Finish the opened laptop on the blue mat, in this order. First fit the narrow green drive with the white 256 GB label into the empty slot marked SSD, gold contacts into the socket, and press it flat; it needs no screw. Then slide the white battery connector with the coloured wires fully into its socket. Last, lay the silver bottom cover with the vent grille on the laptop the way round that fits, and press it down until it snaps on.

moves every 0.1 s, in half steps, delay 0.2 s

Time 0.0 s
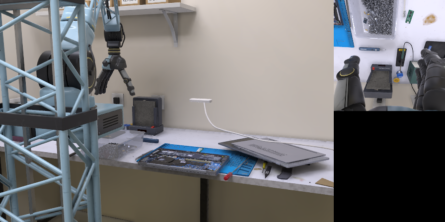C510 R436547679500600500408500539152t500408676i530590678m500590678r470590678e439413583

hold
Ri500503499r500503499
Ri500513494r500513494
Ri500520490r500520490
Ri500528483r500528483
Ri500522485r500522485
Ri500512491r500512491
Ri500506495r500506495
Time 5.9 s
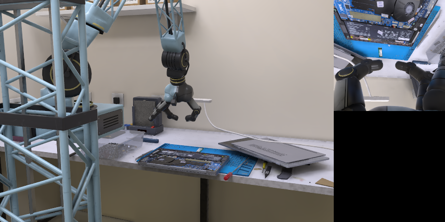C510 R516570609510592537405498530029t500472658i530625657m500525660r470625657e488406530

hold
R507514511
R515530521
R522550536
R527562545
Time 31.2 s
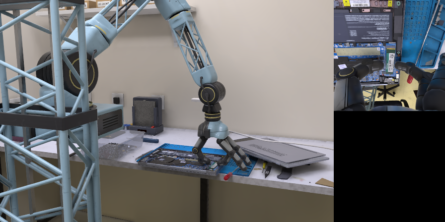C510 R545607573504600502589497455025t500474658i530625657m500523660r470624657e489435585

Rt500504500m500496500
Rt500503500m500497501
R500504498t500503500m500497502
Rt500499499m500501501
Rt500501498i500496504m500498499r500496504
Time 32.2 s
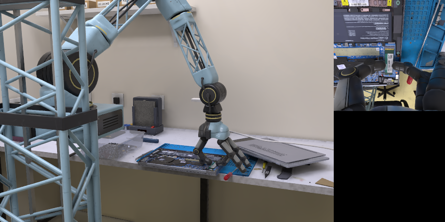C510 R545607573503600502589498455014t500479657i530619662m500516658r470619662e490436585

R498502500i500492505r500492505
R498500500i500493504r500493504
R500496498i500495503m500496499r500494503
R500492498i500494503r500494503
R500492498i500494503m500495498r500495503
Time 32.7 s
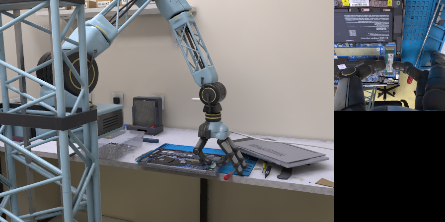C510 R545607573503600502589498455014t500480658i530608669m500517659r470608669e490436585

R500494498498496500500t500503499r500496502
R500496498496492501500
R497498497495492503500m500495498
R497498497497494503500
R500500498
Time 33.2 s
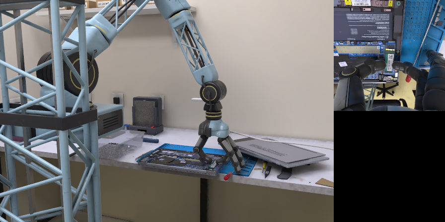C510 R545606573503600501590498457013t500480658i530601673m500516659r470600674e489435586

hold
hold
hold
hold
hold
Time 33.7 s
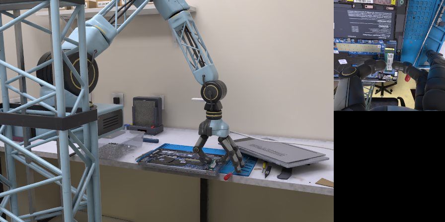C510 R545605572501600500592499460012t500480658i530600673m500516659r470600674e488436587

hold
R500496500498500500500
R500494500
R500496500496500501500
R502496498
R502498498
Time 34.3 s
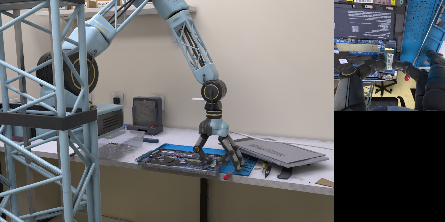C510 R545605572501600499592498460012t500480658i530600673m500516659r470600674e487436588

hold
hold
hold
R500502500496500501500
R500504500495500503500
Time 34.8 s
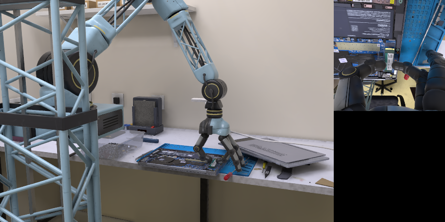C510 R545604572501600498592498460012t500480658i530600673m500516659r470600674e486436589

R500506502495498503500
R502506500494500501500
R500508500494500501500
R498508502
R500504500
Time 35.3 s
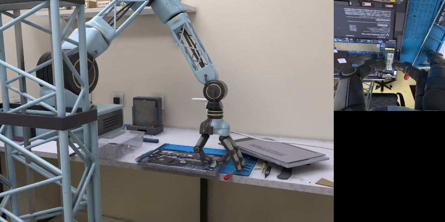C510 R545605572499600494592498461012t500480658i530600673m500516659r470600674e484440593

R500502498
R500504500
hold
hold
R500502500t500503499m500498500
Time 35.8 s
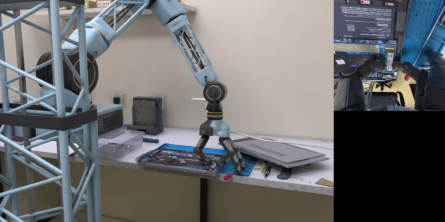C510 R545607572499600492592498461012t500480658i530600673m500516659r470600674e484441595

Rm500498500
hold
Rt500502500m500498500
Rt500502500m500498500
Rt500502500
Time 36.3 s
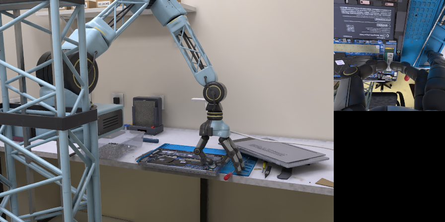C510 R545607572499600492592497461004t500484657i530601673m500511658r470600674e484441595

Rt500502500m500498500
Rt500502500
Rt500502500m500498500
Rt500502500
R500502500m500498500
